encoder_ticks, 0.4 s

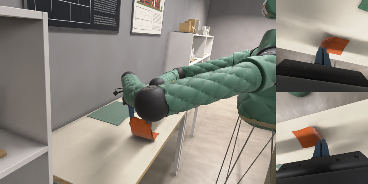R joints 69 9 -88 105 62 -94 94, 602 211 146, 12 0 -99, 0 100 0, 2. L joints 71 47 -83 106 -97 92 60, 709 211 155, -17 1 -99, 2 -100 -1, 2. Torso joints 780. Base. Camera 246 1229 618, 38 -88 -28, -91 -41 8
2834,2153,1044,3247,2754,975,3123,2,2852,2584,1107,3259,946,3099,2729,2,780,0,0,2048

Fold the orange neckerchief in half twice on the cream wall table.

2832,2162,1045,3255,2752,980,3121,0,2852,2576,1105,3258,942,3102,2737,0,780,0,0,2048
